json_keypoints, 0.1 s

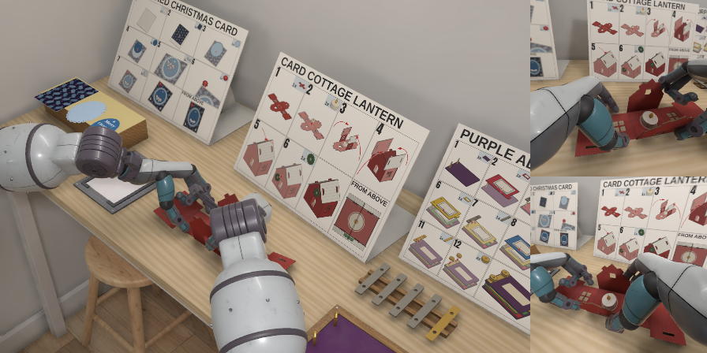R 781 -4 49, -6 53 -85, 100 10 -2, 54, tips 22 7 153, 22 109 155, 9 54 92. L 777 108 21, 8 -57 -82, -99 -14 1, 34, tips 21 -20 153, 21 -95 155, 9 -54 93. Base. Camera 150 -786 1006, 53 57 -63, 73 -68 0
{"right": {"points": [788.4, -67.1, 150.3, 743.8, -7.4, 49.3, 817.6, -0.2, 48.1], "thumb": [21.7, 7.1, 153.2], "index": [21.6, 109.5, 154.5], "middle": [8.9, 53.9, 92.3]}, "left": {"points": [768.1, 176.4, 119.0, 750.7, 104.1, 21.1, 804.0, 111.7, 20.8], "thumb": [20.8, -20.5, 153.2], "index": [21.4, -95.3, 155.1], "middle": [8.7, -54.1, 92.9]}, "base": [0.0, 0.0, 0.000]}

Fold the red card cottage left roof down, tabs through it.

{"right": {"points": [789.5, -66.8, 150.3, 745.0, -7.0, 49.3, 818.6, 0.1, 48.1], "thumb": [21.7, 7.0, 153.2], "index": [21.7, 108.5, 154.6], "middle": [8.9, 54.3, 91.9]}, "left": {"points": [767.4, 180.6, 136.6, 751.1, 112.6, 36.0, 800.9, 119.5, 35.7], "thumb": [21.5, -23.6, 153.2], "index": [22.1, -90.9, 154.6], "middle": [8.6, -54.0, 92.9]}, "base": [0.1, 0.1, 0.000]}
